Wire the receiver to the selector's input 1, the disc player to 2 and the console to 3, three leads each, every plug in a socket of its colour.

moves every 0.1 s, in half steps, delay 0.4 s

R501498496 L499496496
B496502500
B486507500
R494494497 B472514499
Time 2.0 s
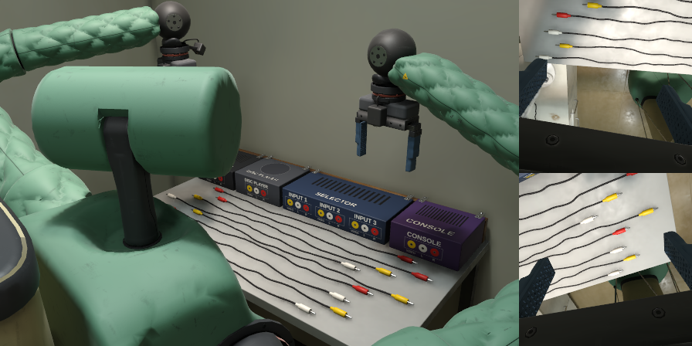C523 R558594478500600500565500424110e624593385 L446581543500600500565500424110e331544493

L491496495 B461519499
B453523499
B449526500
B450525500
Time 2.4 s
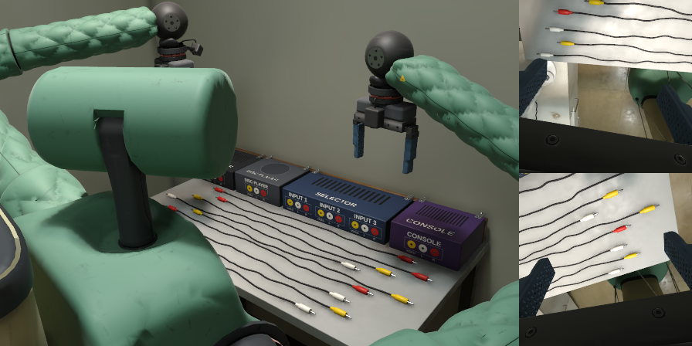C523 R555595477500600500564500424110e622593385 L442581542500600500565500424110e328544492

B454522499
B465517499
B478511500
hold
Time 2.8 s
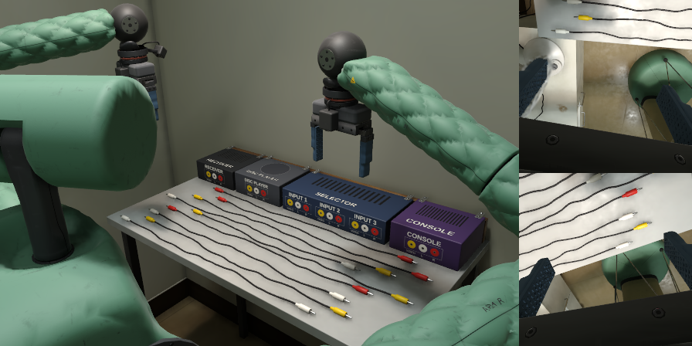C523 R531594472500600500564500424110e601592380 L419581537500600500564500424110e307544487

hold
hold
hold
hold
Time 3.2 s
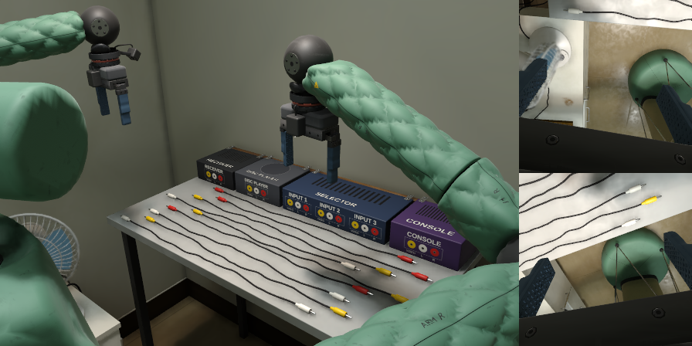C523 R518594468500600500564500423110e585593375 L406581533500600500564500423110e293543485

L493494495
hold
hold
hold
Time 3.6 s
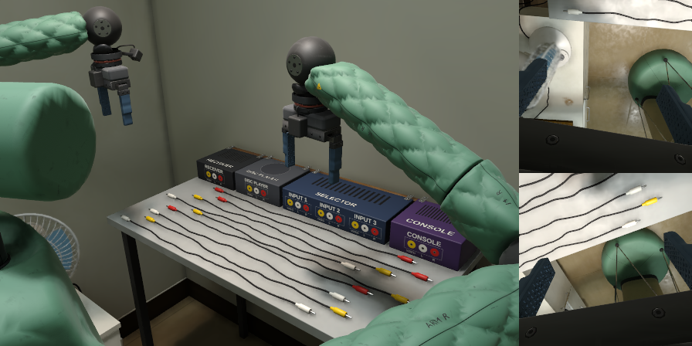C523 R519594468500600500564500423110e585593375 L407581534500600500564500423110e292544484

hold
hold
hold
L498498500500498500500
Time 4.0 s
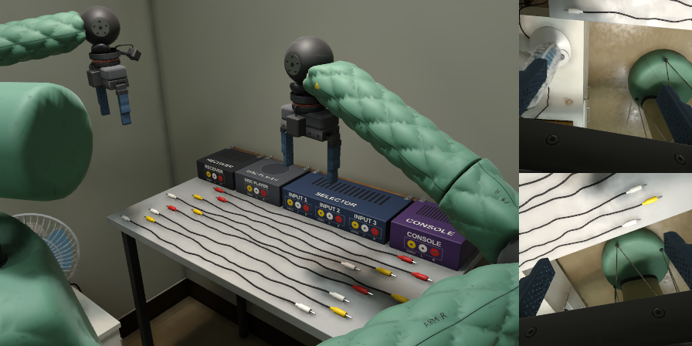C523 R519594468500600500564500423110e585593375 L407581534500600500564500423110e292544484

L496502503
L493504509500496498500e502522516
L490506513501492496500e499532520
L488508517499490496500e499532520
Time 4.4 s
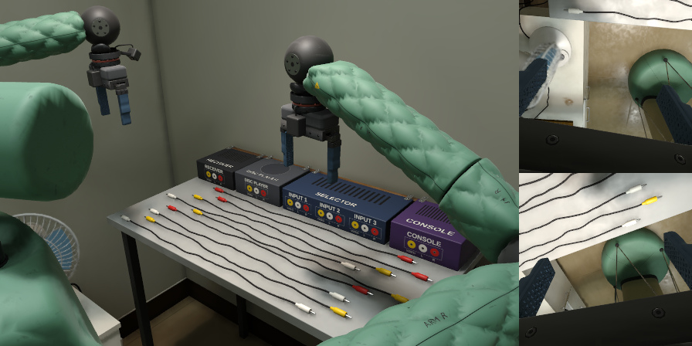C523 R519594468500600500564500423110e585592375 L407581534500600500564500423110e291544484

L485510520499490496500e499536522
R501498496 L487514522499490496500e499542524
L486518526499488496500e502548529
L488522529499486496500e502554531
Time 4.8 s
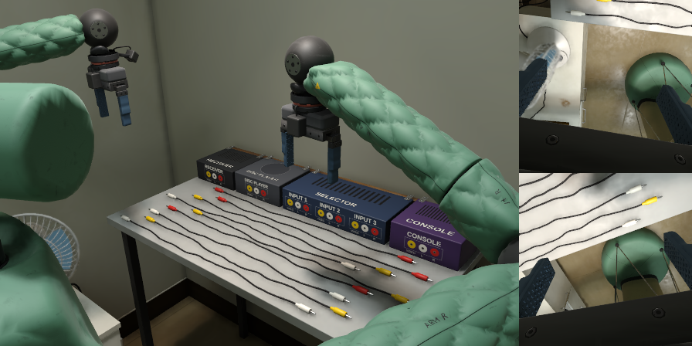C523 R519594468500600500564500423110e585593375 L405583536502600499568498426110e290547485

L490524531499484496500e504558533
L490528533496484497500e505562535
L493532535496484497500e509564538
L499534536496484497500e513566540
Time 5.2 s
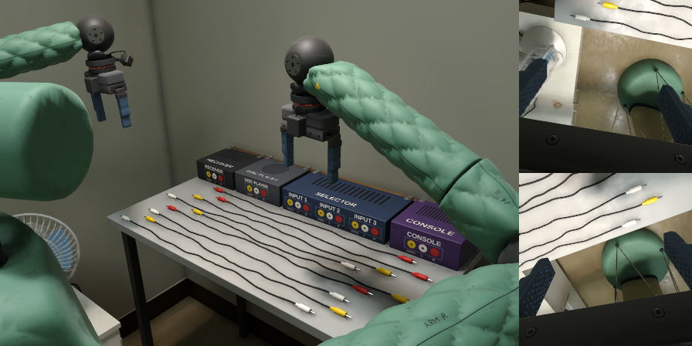C523 R519594468500600500564500423110e585593375 L402587542505600498574495432110e288555487

L503536537496484497500e517570543
L507538535496484497500e521572543
L514536534498484498500e524572544
L520536535498486500500e534570549
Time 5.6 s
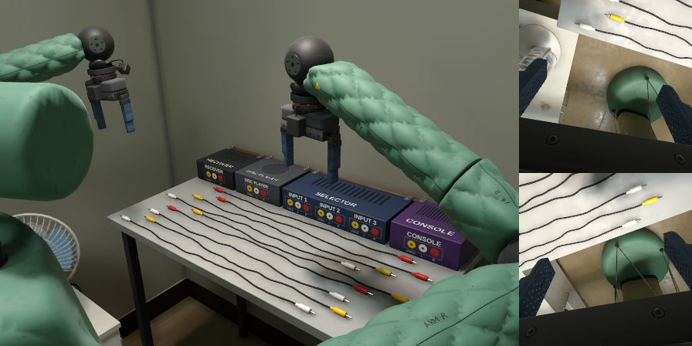C523 R519594468500600500564500423110e585593375 L401594550508600496581491442110e288566492

L526536534496486499500e540564550
L530536532498486502500e542558548
L536534531498486502500e546554548
L539528527498488502500e548548549
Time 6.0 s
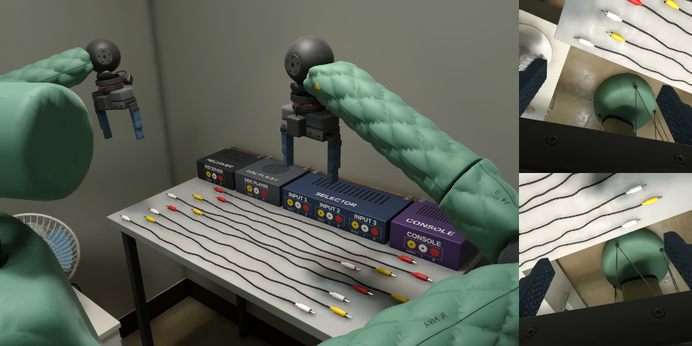C523 R519594468500600500564500423110e585593375 L403603559511599494587488452110e291580499

L543526526499488504500
L545520524501488504500
L548518520501490504500
Re495504507 L548514520501490504500e557526540
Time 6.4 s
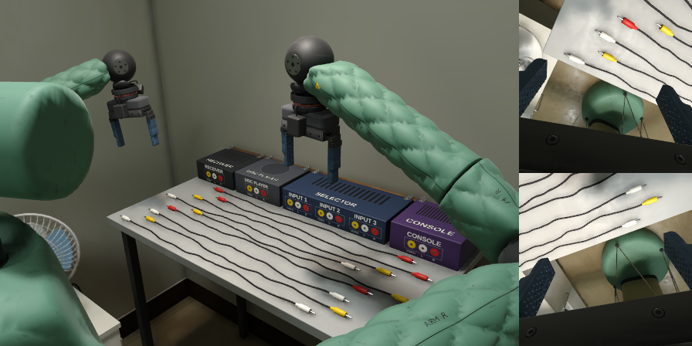C523 R519594468500600500564500423110e585592375 L410611566511599492592487462110e298591508

Re495504507 L548512516503490504500e558520538
L549506515503492504500e556516538
Re495504507 L545502514503492506500e556512534
L543500512503492506500e552508533
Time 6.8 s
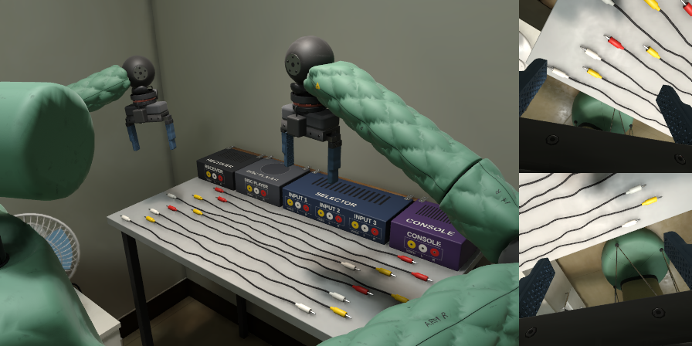C523 R519594468500600500564500423110e585592375 L420616572508599493595490469110e308598516

L539498509505494505500e549506529
L535496507505494505500e547504526
L529494506e538500521
L526494503504496503500e536500519
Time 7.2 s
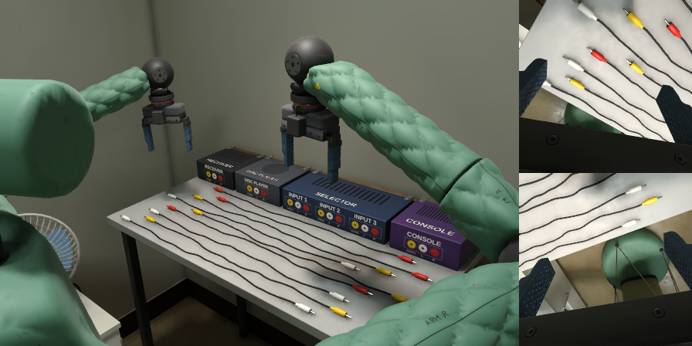C523 R519594468500600500564500423110e585592375 L430618576504600495597495476110e318601523

L520494505504496503500e532500516
L518494502e528500516
L512496500502498500500
L506496499
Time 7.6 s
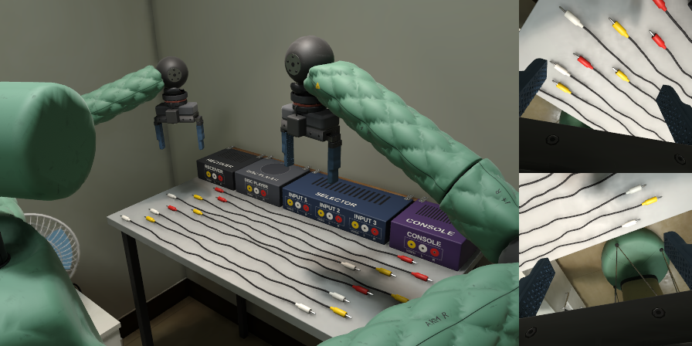C523 R519594468500600500564500423110e585592375 L437618578502600498598498479110e326601527

hold
hold
hold
hold
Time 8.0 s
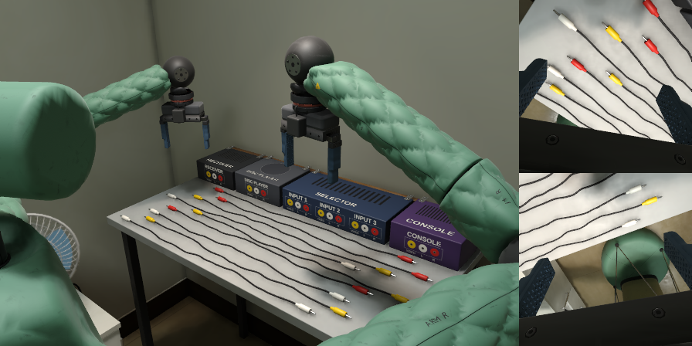C523 R519594468500600500564500423110e585592375 L440618579500600500598500481110e330600529

L501494496
L499492494
L499492494
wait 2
R506504499500512500460e503486492 L500502498500492500460
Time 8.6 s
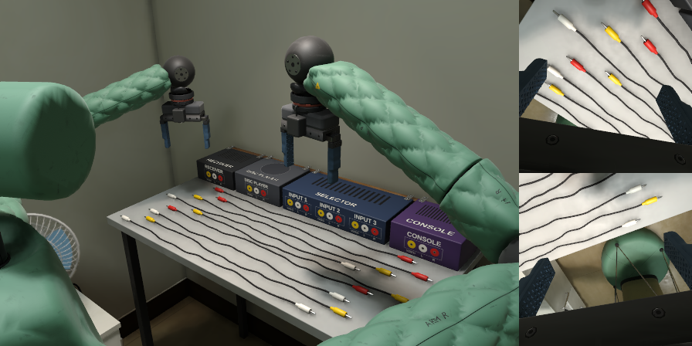C523 R519594468500600500564500423110e585592375 L440618579500600500598500481110e330600529

R516514500500526500460e509464475 L500508498500482502460
R528522502500534500460e513452463 L502514498500476502460
R538530503502536500460e511444459 L502518498500472500460
R548538504502538500460e510442457 L502524500500472500460
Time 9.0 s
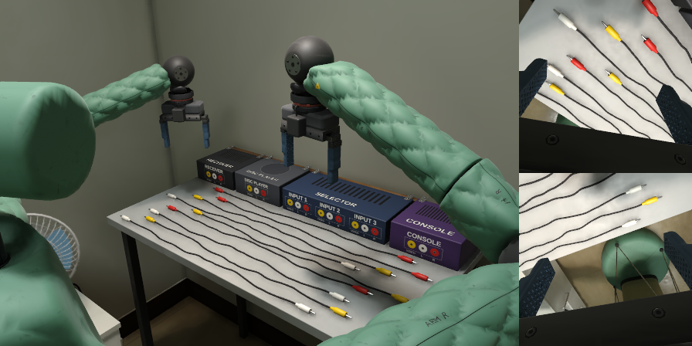C523 R519594468500600500564500423110e585592375 L440618578501600500598499482110e330600529

R554544505500538500464e507452463 L502530500500474500460
R557544508500538500500e508482473 L504532503502472500472
R556544507502536500500e508512485 L504530503502472500500
R554548507502536500500 L504530501500474500500
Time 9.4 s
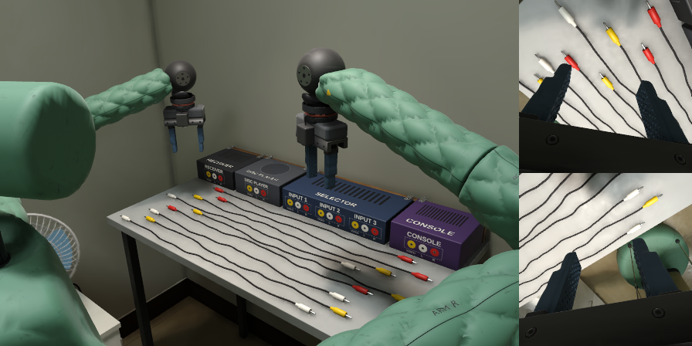C523 R526601469500600500542500409043e588582367 L441622579500600499600500500056e330601529

R554548507500538500500 L504530501500474500500
R554548507500538498500 L502530502500472500500
R550548507502536498500 L502528502500472500500
R550552507502538500500 L502530500500472500500
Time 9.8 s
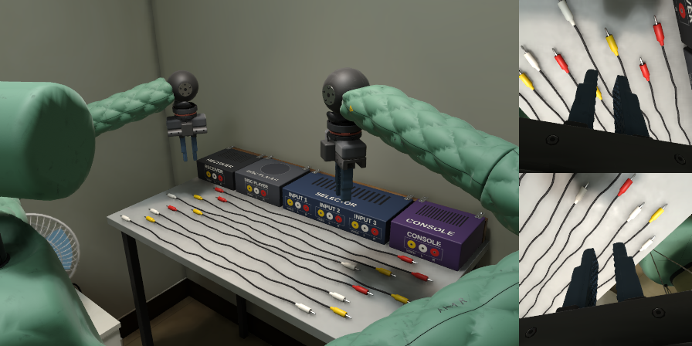C523 R538611471500600500516500401017e590576359 L442629580500600500598500520017e329602529

R548554506500538500500 L504532499500474500500
R544560504500538500500 L504532501502472500500
R540560505500536498500 L502530500502472500500
R536562503500538498500 L502530500500474500500
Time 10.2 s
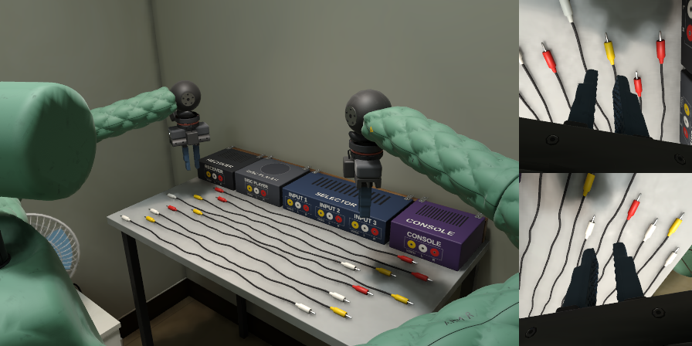C523 R549622474500600500488500401017e592581356 L442636581499600499592501540017e329603529

R528564502502538500500 L502530500500474498500
R522560501502536500500e499530508 L500528498500474500500
R514554500500532500500 L500522498500476500500e511502506
R506542499500524498500 L500516498500482500500e513498506
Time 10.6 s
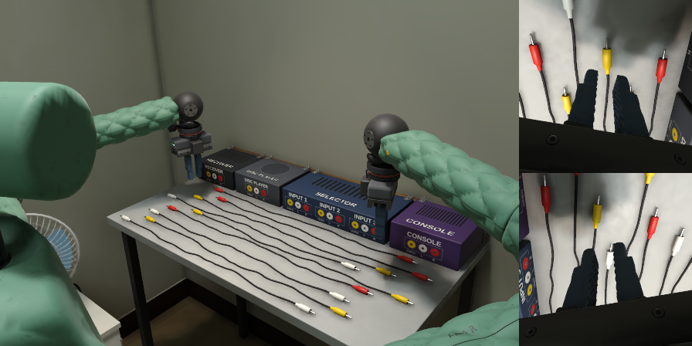C523 R558636475500600499460499408017e593588354 L443644581499600500581501558017e329605529

R502528498502514498500 L500508498500488500500
R499516496502506500500
R500502498 L500498498
R500496498500500500500
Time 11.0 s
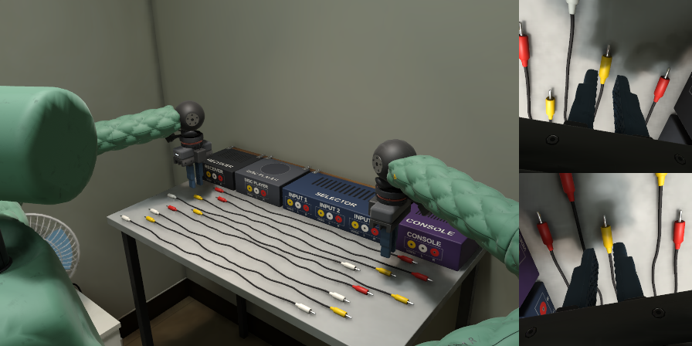C523 R563649476500600499438499421017e594593353 L443650582499600499569501572017e329607528

hold
R498496498
hold
R498496498
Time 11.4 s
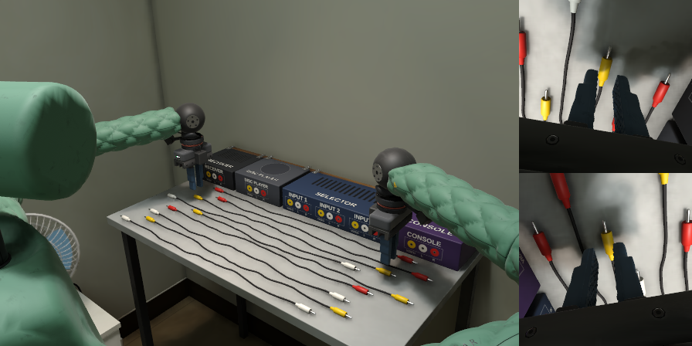C523 R563652476500600500435500424017e594595353 L443652582499600499567501574017e329606528

R499494496
hold
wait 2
R494520499500504500500 L503518494502500498500
R490540501500508500500 L505536491504498499500
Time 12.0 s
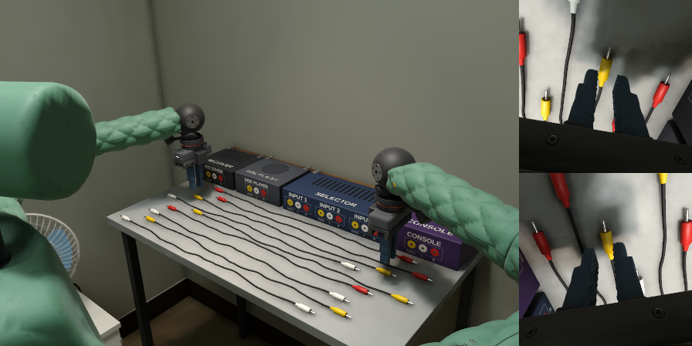C523 R563652476500600500435500424017e594595353 L443652582499600499567501574017e329606528

R492544499 L503540492
R498534498 L501532496
R501518496 L498518498
hold
hold
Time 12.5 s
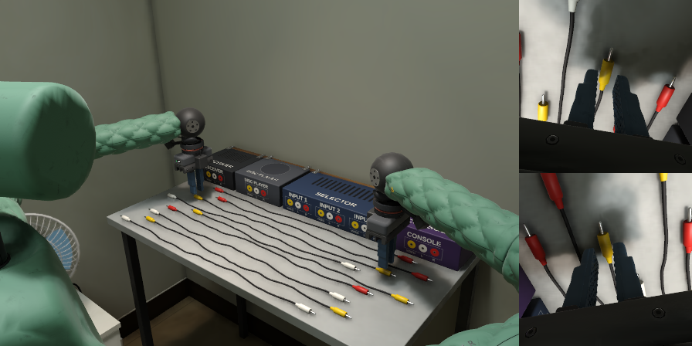C523 R561656476500600500433500426017e594597353 L444656581500600500567500575017e328607528

hold
R500498498500500500483 L500496498500500500483
hold
hold
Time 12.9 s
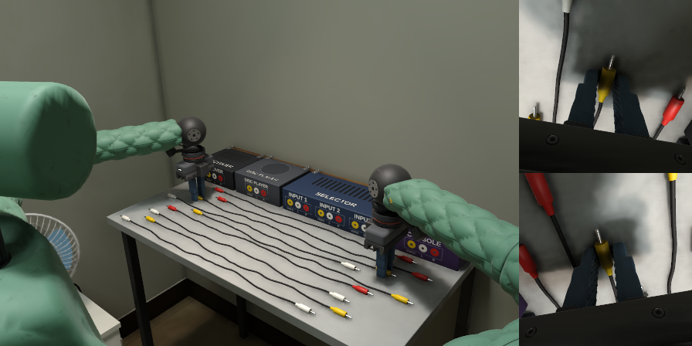C523 R561661476500600500432500426017e594600353 L444661581500600501566500575017e328607528

hold
R498496498 L500494498
R498484498 L500482498
R500470500500498500500 L500470498500502500500
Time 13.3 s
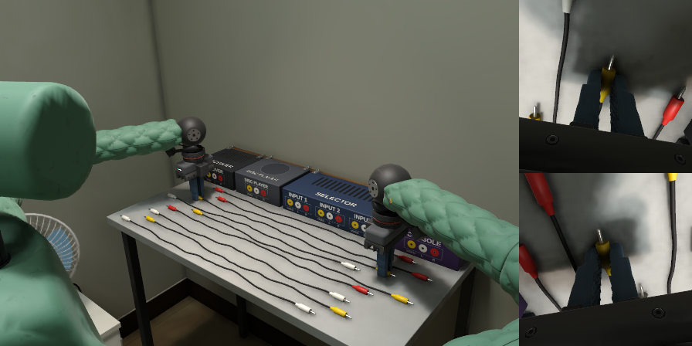C523 R561661476500600500432500426011e594600354 L444661581500600501566500575011e328608528

R499454508500488500500 L502454502500514500500
R494446517500474500500 L505444509500526500500
R483440534500466500500 L506440515500532500500
R471440549500462500500 L506440519500536500500
R458450561500462500500 L501450520500538500500
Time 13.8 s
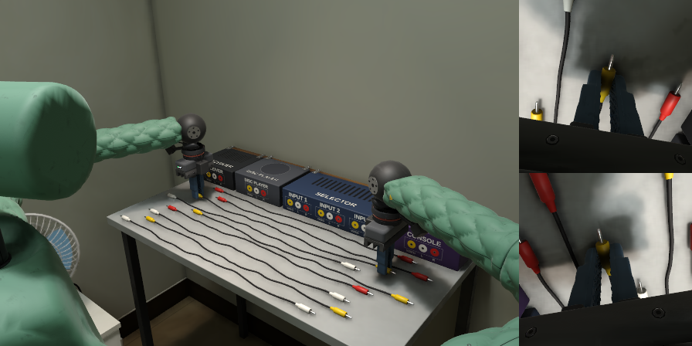C523 R561658476500600500433500426011e594598354 L444658581500600501567500574011e328607528

R449462564502462500500 L498462518500538500500
R445476561502462500500 L496474516500538500500
R443480561502462500500 L496478516502538500500
R439486563500460500500 L496484516502540500500e513498506
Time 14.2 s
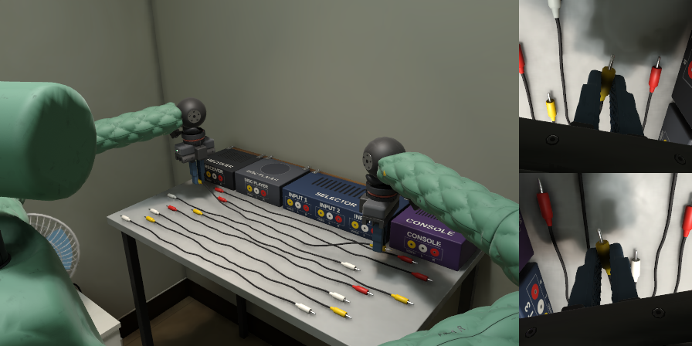C523 R558647483500600499451499413011e591593361 L445647584500600500582500558011e331606529

R439490563500460500500 L494488515500538500500e513496506
R437494562502460500500 L492492515500538500500
R439496561502462500500 L492494513500538500500
R439498561502462500500 L492498511500538500500
